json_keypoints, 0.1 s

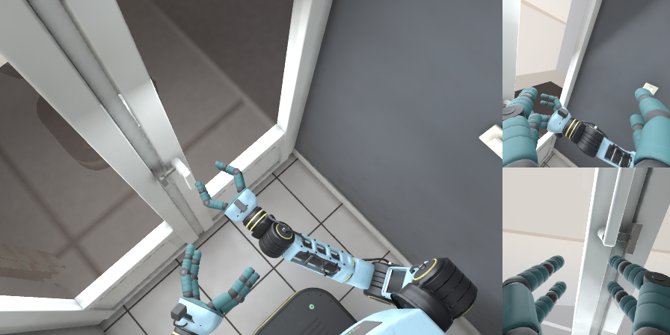R 591 -73 1118, 100 6 2, -6 99 -16, 51, tips 19 -34 131, 19 34 131, -19 34 131, -19 -34 131. L 396 52 1306, 41 -91 -7, -85 -41 32, 112, tips 19 66 131, 19 -66 131, -19 -66 131, -19 66 131. Camera 295 64 2239, 21 -19 -96, -68 -74 0
{"right": {"points": [471.6, -80.6, 1115.8, 593.4, -108.3, 1124.2, 589.3, -37.9, 1112.8], "thumb": [18.6, -33.7, 130.9], "index": [18.6, 33.9, 131.2], "middle": [-18.6, 34.0, 131.2], "ring": [-18.6, -33.9, 131.2]}, "left": {"points": [347.1, 161.4, 1314.3, 339.5, 25.4, 1327.0, 452.1, 78.8, 1284.4], "thumb": [18.6, 66.1, 131.0], "index": [18.6, -66.2, 131.0], "middle": [-18.6, -66.2, 131.0], "ring": [-18.6, 66.2, 131.0]}}

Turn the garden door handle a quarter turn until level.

{"right": {"points": [480.0, -52.5, 1123.7, 595.1, -86.2, 1087.4, 591.1, -15.1, 1079.4], "thumb": [18.6, -33.7, 130.4], "index": [18.6, 33.6, 130.7], "middle": [-18.6, 33.6, 130.7], "ring": [-18.6, -33.7, 130.7]}, "left": {"points": [347.2, 162.1, 1314.2, 339.5, 26.0, 1326.9, 452.1, 79.4, 1284.4]}}
